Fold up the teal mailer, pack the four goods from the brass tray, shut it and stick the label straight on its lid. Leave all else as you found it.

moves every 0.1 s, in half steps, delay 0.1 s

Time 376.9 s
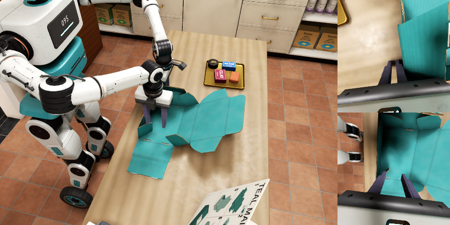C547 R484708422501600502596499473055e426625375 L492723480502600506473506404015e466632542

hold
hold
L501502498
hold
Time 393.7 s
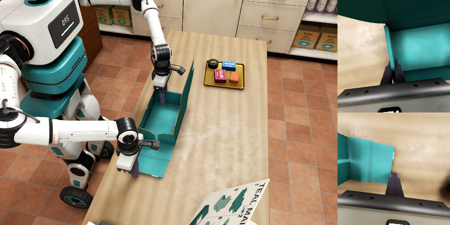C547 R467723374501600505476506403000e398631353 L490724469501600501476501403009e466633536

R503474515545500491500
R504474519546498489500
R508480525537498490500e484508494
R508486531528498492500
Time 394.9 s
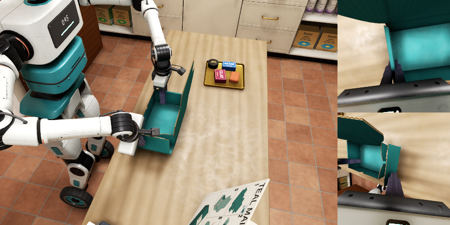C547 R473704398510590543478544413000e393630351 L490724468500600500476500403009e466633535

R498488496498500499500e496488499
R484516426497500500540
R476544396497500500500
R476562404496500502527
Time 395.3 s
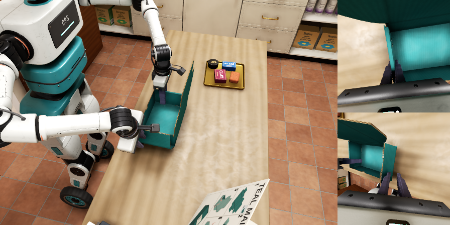C547 R472703392510591541478542412034e393628351 L490723468500600500476500403009e466633535

R484566445493500502500
R496560483492500501500
R500536500
R502514501497500500500
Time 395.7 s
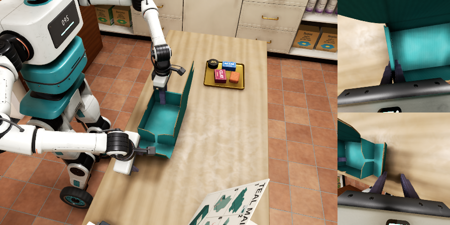C547 R469716382509592537478538410050e391632350 L490723468500600500476500403009e466633535

hold
hold
R504496517503500500500
R508490533506500500500
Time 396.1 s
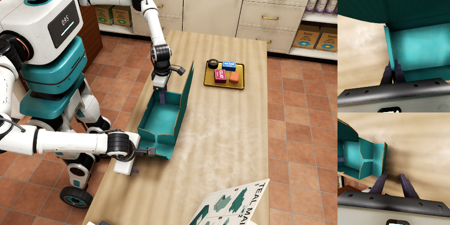C547 R469717383509592537478538410050e391633350 L490723468501600500476500403009e466633535

R511480543508500499500 L498500499
R513472553510498498500
R513470558510498498500
R511472552507500498500
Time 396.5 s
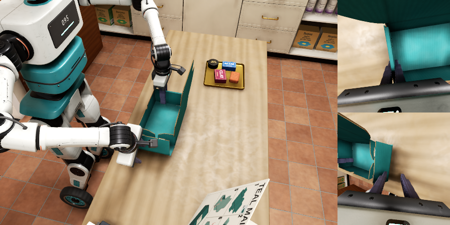C547 R471712391510590542478543412050e392632350 L490724469501600500476501403009e466633536

R511476552506500500500e515488504
R511482549506500500500
R511490546
R510498540503500500500
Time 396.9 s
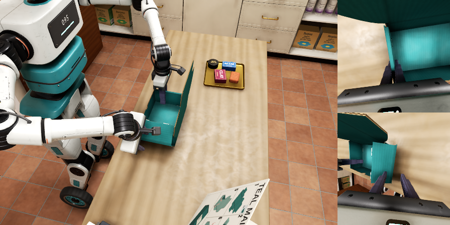C547 R473707400511588545478547414050e395631351 L490723468501600500476500403009e466633535

R508500533497500500500
R506502526492500501500
R504502517
hold
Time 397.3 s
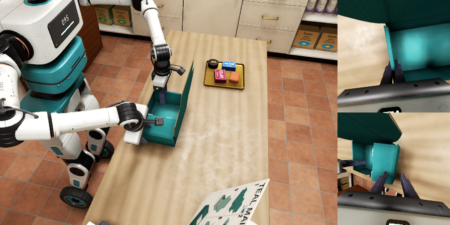C547 R475706408511589543478545413051e399630353 L490724468501600500476500403009e466633535

hold
R502508510490500502496
R504512519482500506492
R504518519476498506500
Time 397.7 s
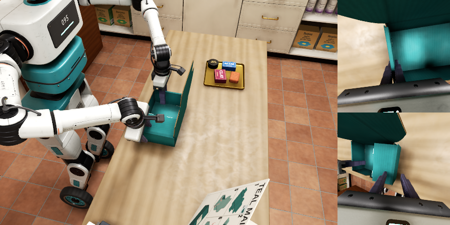C547 R476707410510591540478541411051e401629354 L490723468501600500476500403009e466633535

R502522510475500508489
R500524503479500506500
R500526503486500504500
R502530507490500502500
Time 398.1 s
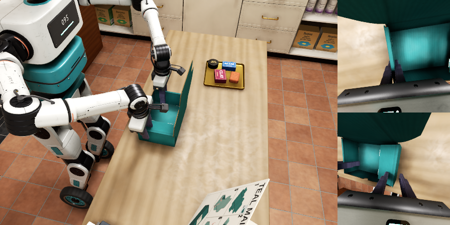C547 R477709413507596526477527406040e408626359 L490723468501600500476500403009e466633535

R502528513492500504494
R501526514485500506500e532490527
R501528511478500505500
R500532506471500507500
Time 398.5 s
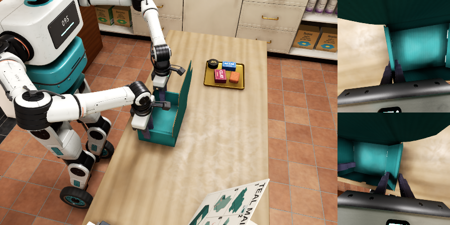C547 R477714416504598518476518405034e414626363 L490724468500600500476500403009e466633535

R500536500468500510500
R500540500479500506500
R500536497492500501490
R498516493497500500490
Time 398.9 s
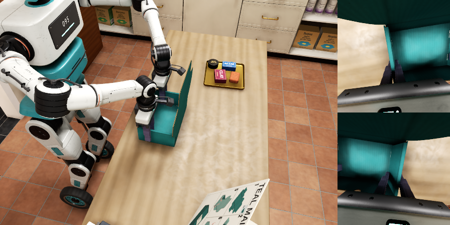C547 R477720416500600501476501403034e423625372 L490724468500600500476500403009e466633535

R498498493499500502485
R499490492496500502500
R499490489492500501467
R496494486483500504500
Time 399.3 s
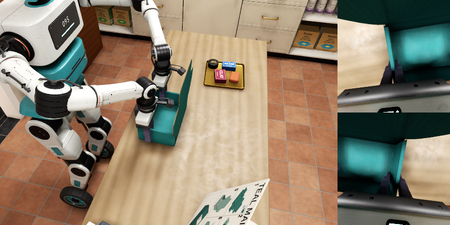C547 R477721415499600499476499403022e423625372 L490724468500600499476499403009e466634536

R496498489478500505500
R498502493
R497508495487500502505
R497510495490500502500
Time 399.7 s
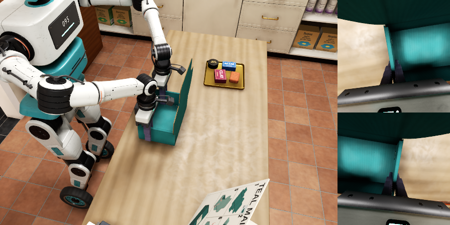C547 R477720413498600493476493403010e425624373 L490724468500600498476498403009e466634537

R497512495492500504500
R498516496
R501514498494500500519
R502508501508500496500
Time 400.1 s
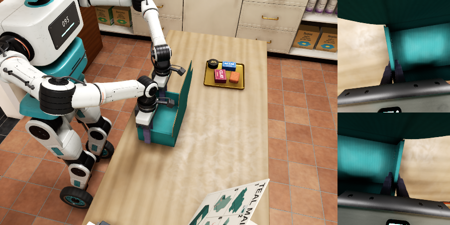C547 R476722412497600492476491403015e425625374 L490724468500600500476500403009e466633535

R502498504518500494500
R500494503514500496500
R502490501
R504460501
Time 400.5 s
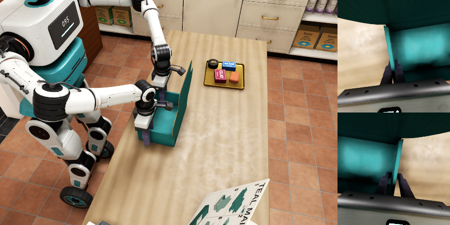C547 R476723413500600500476500403034e422626370 L490723468500600500476500403009e466633535

R507424498500500500492
R504408495
R500416497e488456495
R500448500
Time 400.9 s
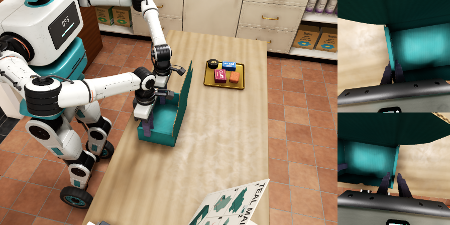C547 R478707413500600500476500403026e420620369 L490723468500600500476500403009e466633535

hold
hold
hold
hold
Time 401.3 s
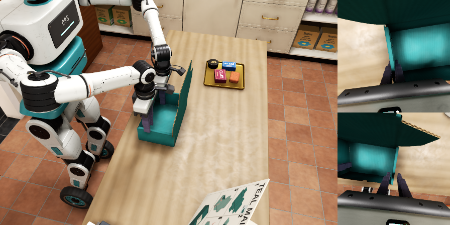C547 R478703413500600500476500403026e419617369 L490724468500600500476500403009e466633535

hold
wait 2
R497500500
R496500502
hold
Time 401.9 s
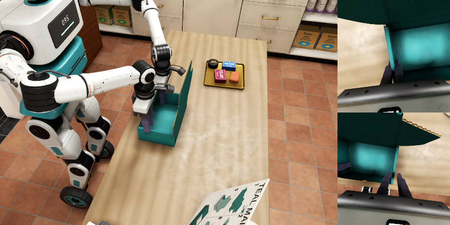C547 R477703413500600500476500403026e419617369 L490724468500600500476500403009e466633535

hold
hold
R496500486 L500498500500500500525
R495506475 L500496500
R496518481
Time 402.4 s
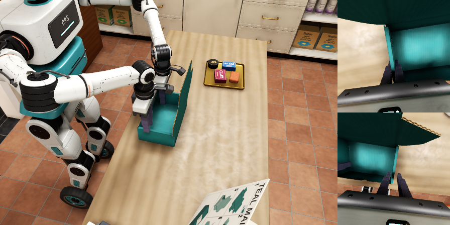C547 R477703412500600500476500403026e418617368 L490723468500600500476500403009e466633535

R497530495 L500492500
R500530500 L504460498
R500528500 L507426498
R501530498 L506412500500500500492
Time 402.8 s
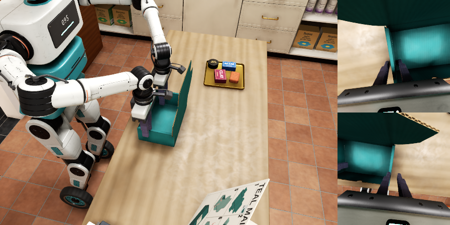C547 R476706410500600500476500403026e418618367 L490721468500600500476500403034e466631536

L505418504
L507452514
L510492522
L507520516
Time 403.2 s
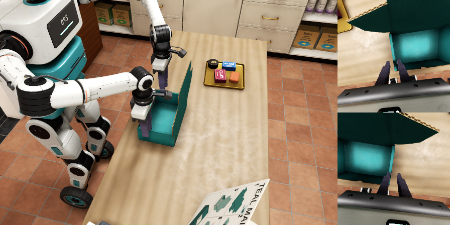C547 R476706410501600501476501403025e418619367 L491703469501600500476500403026e466622539

L505534507
L504534498
L504530498
L504532501
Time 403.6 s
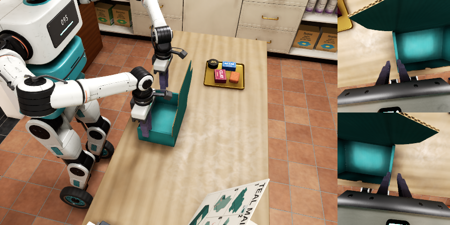C547 R476706410501600501476501403025e418619367 L491706471500600500476500403026e466624541

R501526498 L504528501
R501512498 L504514501
R501496498 L504496501
R501474498 L504476501
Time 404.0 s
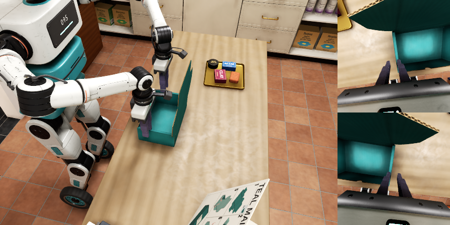C547 R476706410501600501476501403026e418619367 L491706471500600499476499403026e466624541

R500458500 L501460498
R497468500 L498468499
R499488502 L500490500
hold
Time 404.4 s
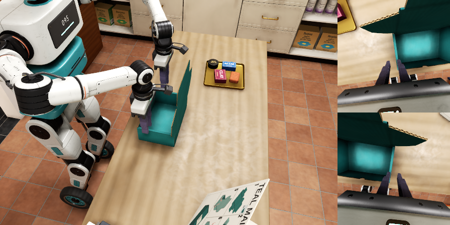C547 R476700409500600500476500403026e417616367 L492700471500600500476500403026e466621541

hold
hold
hold
R501502498 L500500500
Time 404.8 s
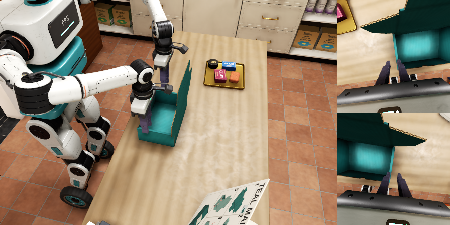C547 R476700410500600500476500403026e417616367 L492700471500600500476500403026e466621541

L500498500
hold
hold
hold
L500472500
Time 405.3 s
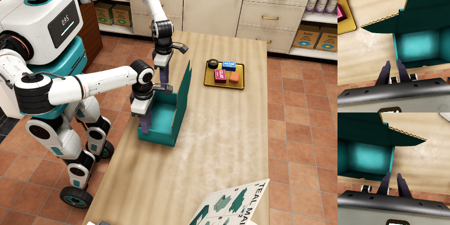C547 R476700409500600500476500403026e417616367 L492700471500600500476500403026e466621541

L500442500
L498430499e493460499
L499438502
R500500500 L500462500
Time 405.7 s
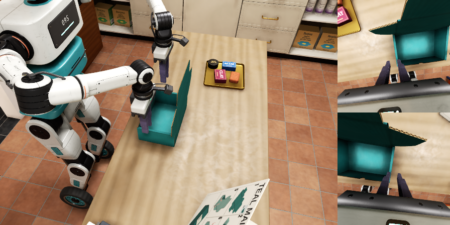C547 R476700409500600500476500403026e417616367 L492690471500600500476500403026e465616541

L500488500
hold
hold
B495500496
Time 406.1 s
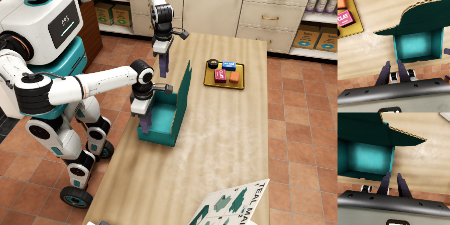C547 R476700409500600500476500403026e417616367 L492685471500600500476500403026e464613541

B483500484
B471501472
B467501468
R496498499 B474500475
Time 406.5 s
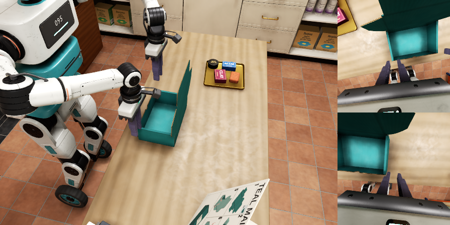C547 R467700406499600500472500404026e405616366 L485685467500600500472500404026e460613538

L503502500 B490500487
R507504501 L507504501 B508500485
R507504501 L506504500 B523500470
R503504497 B532499453
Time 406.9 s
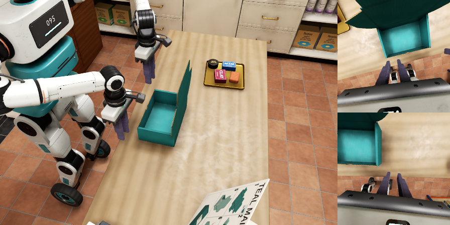C547 R456700400500600500465500406026e392616365 L479685460500600500465500406026e458613533

B536498445
R497500497 L500500497 B534498447
B526499458
B514500476
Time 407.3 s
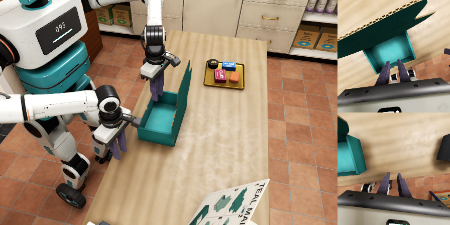C547 R455700380500600500452500412026e386616355 L486685436500600500452500412026e477613511

R499498504
R500498506 L498498506
hold
hold
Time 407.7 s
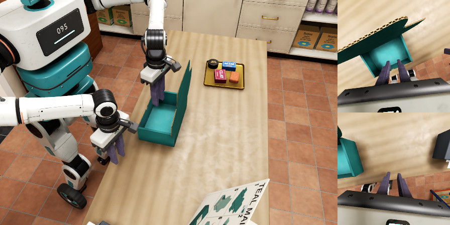C547 R454700376500600500448500414026e384616352 L487685431500600500448500414026e482613505

hold
hold
hold
L508504525500496497506
L516508555500494494519
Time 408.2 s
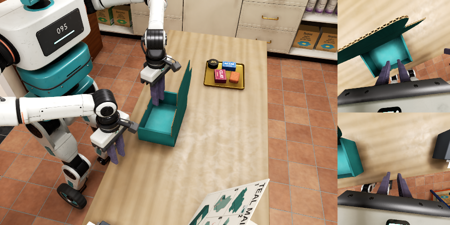C547 R454700376500600500448500414026e385616352 L487685431500600500448500414026e482613505

L527512589498490493500
L532518611499486492531
L534520621501486490500
L534518621499486489520
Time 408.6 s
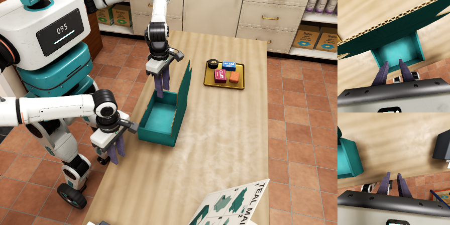C547 R454700376500600500448500414026e385616352 L492688448506600499455502411049e485613523

L536518622499486489500
L537518620499486489512e477510611
L542518617501486490500e470512603
L550518611499486492511e466520597
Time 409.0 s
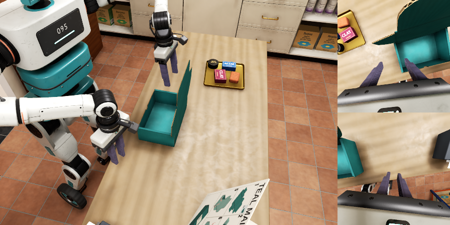C547 R454700376500600500448500414026e384616352 L500692475515599498465504406081e482615550

L574520592498486490500e471522572
L598520570499486489500e482518540
L613520556499484489500e493518518
L616518548496484489500e500512503
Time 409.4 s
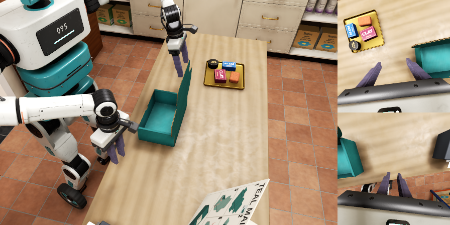C547 R454700376500600500448500414026e384616352 L516696495522597498475504403092e476619566

L617518547495486488500
L617518547496488486500
L619518545496486486500
L614516541495486488500
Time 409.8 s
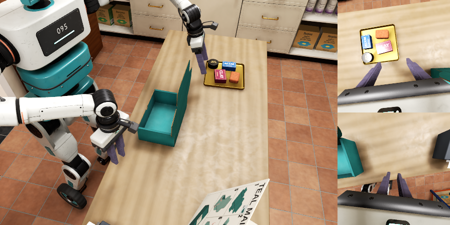C547 R454700376500600500448500414026e384616352 L542700506530595498486502401092e476622566

L594512535496490489500
L567508523496494492500
L536504510
L513502500500498497500
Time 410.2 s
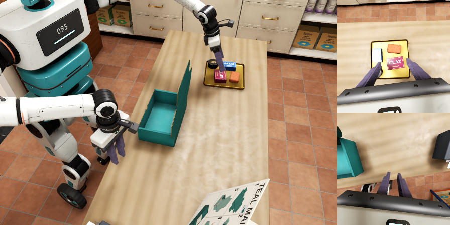C547 R454700376500600500448500414026e385616352 L560703513536593498494501400092e479626561

hold
hold
hold
hold
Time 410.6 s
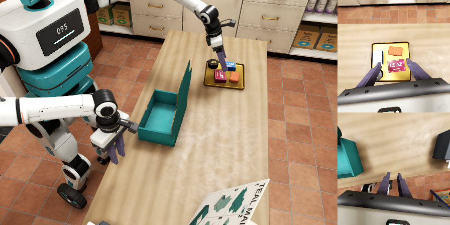C547 R454700376500600500448500414026e385616352 L563704514537593498495500400092e480626560

L494522498
L487544497
L488564498
L491570498
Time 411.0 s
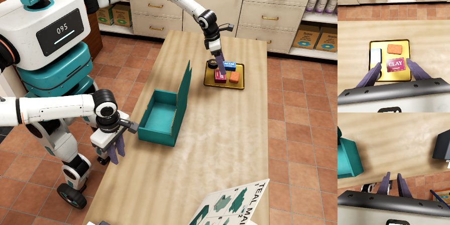C547 R454700376500600500448500414026e385616352 L562710513537593498495500400092e480627560

L494558498e506516492
L498536499e504506493
L500516500
hold
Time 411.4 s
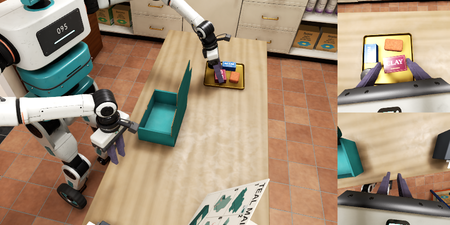C547 R454700376500600500448500414026e385616352 L561721513537593498495500400092e481631558

hold
L499500502500500500476
hold
L500500500
hold
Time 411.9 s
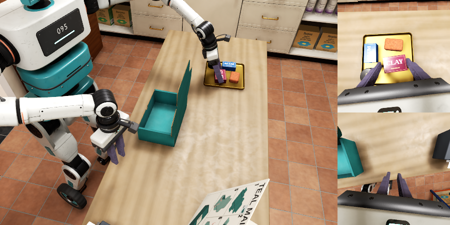C547 R454700376500600500448500414026e385616352 L561721513537593498495500400081e481631558

hold
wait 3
L500474500
L497444497
L479418488
